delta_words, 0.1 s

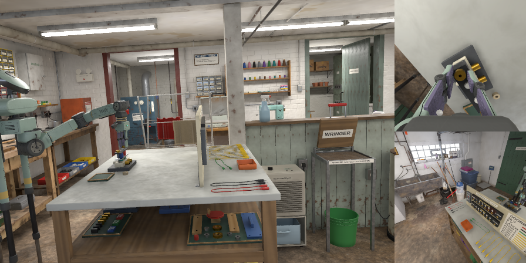R -493 317 1952, 0 100 0, 85 0 -53, 30. Base. Camera 1316, -1 13 99, 100 6 0

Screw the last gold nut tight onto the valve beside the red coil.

R up 1 ccw 30
